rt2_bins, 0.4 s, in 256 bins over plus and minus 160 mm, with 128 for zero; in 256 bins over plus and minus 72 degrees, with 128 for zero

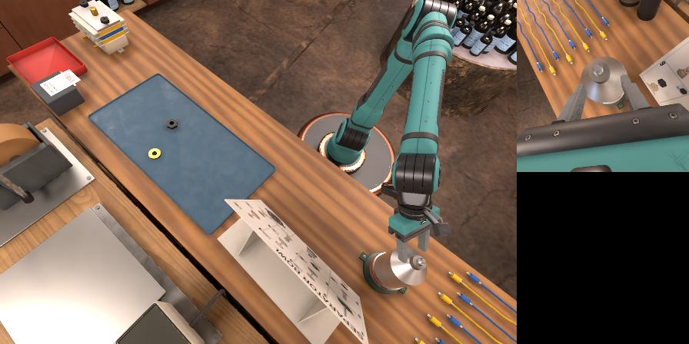R 507 493 201, 7 64 -77, 99 -11 0, 56. Base. Camera 961 377 874, -31 -35 -88, -84 53 8

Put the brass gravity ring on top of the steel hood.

0 152 56 121 128 128 128 125 128 128 128
